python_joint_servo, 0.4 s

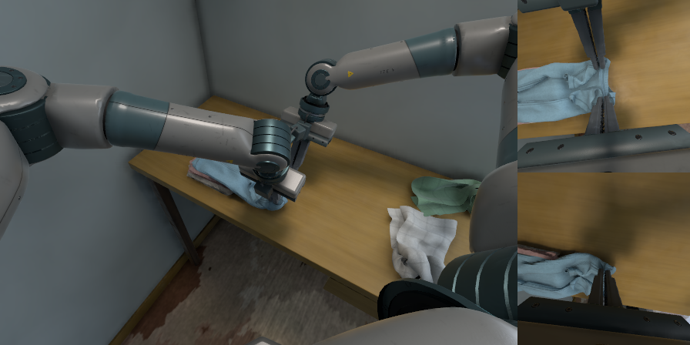R joints 106 59 -123 111 -69 63 96, 506 -302 892, -15 30 -94, -82 -57 -5, 4. L joints 93 -9 -104 105 -109 71 -116, 452 -223 893, 23 -20 -95, -81 -58 -7, 3. Torso joints 695. Base. Head -24 49. Camera 127 -35 1417, 60 -27 -75, -41 -91 0
right.servo_j([1.850, 1.028, -2.154, 1.933, -1.208, 1.091, 1.675])
right.gripper.move(0.004)
left.servo_j([1.625, -0.150, -1.809, 1.837, -1.904, 1.236, -2.025])
left.gripper.move(0.003)
torso.move(0.695)
base.move(0.000, 0.000, 0.000)
head.move(-0.420, 0.851)

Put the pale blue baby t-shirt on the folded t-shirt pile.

right.servo_j([1.859, 1.023, -2.151, 1.931, -1.200, 1.098, 1.678])
right.gripper.move(0.006)
left.servo_j([1.632, -0.140, -1.800, 1.844, -1.896, 1.235, -2.030])
left.gripper.move(0.006)
head.move(-0.418, 0.851)
